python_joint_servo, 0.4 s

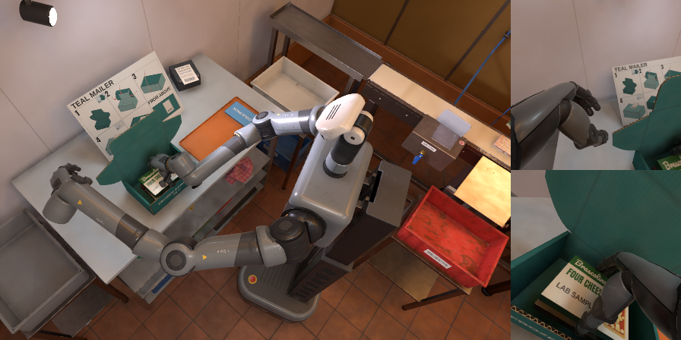R joints 52 14 -66 75 13 -78 90, 641 55 934, 7 5 -100, 96 -28 5, 95, tips 17 -12 122, 28 100 125, 6 100 125, -17 100 121. L joints 62 45 -33 51 94 -57 -2, 785 250 1123, 1 -55 -84, -97 20 -14, 40, tips 17 -19 124, 26 -75 125, 6 -75 125, -15 -76 121. Torso joints 753. Base. Camera 127 543 2156, 13 -48 -87, -91 -40 9
right.servo_j([0.908, 0.237, -1.156, 1.309, 0.221, -1.362, 1.574])
right.gripper.move(0.095)
right.move_thumb(0.017, -0.012, 0.122)
right.move_index(0.028, 0.100, 0.125)
right.move_middle(0.006, 0.100, 0.125)
right.move_ring(-0.017, 0.100, 0.121)
left.servo_j([1.090, 0.784, -0.582, 0.884, 1.648, -0.993, -0.032])
left.gripper.move(0.040)
left.move_thumb(0.017, -0.019, 0.124)
left.move_index(0.026, -0.075, 0.125)
left.move_middle(0.006, -0.075, 0.125)
left.move_ring(-0.015, -0.076, 0.121)
torso.move(0.753)
base.move(0.000, 0.000, 0.000)

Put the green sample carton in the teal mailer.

right.servo_j([0.897, 0.225, -1.177, 1.272, 0.208, -1.326, 1.592])
right.gripper.move(0.096)
right.move_thumb(0.017, -0.014, 0.122)
right.move_index(0.028, 0.101, 0.125)
right.move_middle(0.006, 0.101, 0.124)
right.move_ring(-0.017, 0.101, 0.121)
left.servo_j([1.093, 0.781, -0.581, 0.877, 1.650, -0.995, -0.035])
left.move_thumb(0.017, -0.018, 0.124)
left.move_middle(0.006, -0.075, 0.124)
left.move_ring(-0.016, -0.076, 0.121)
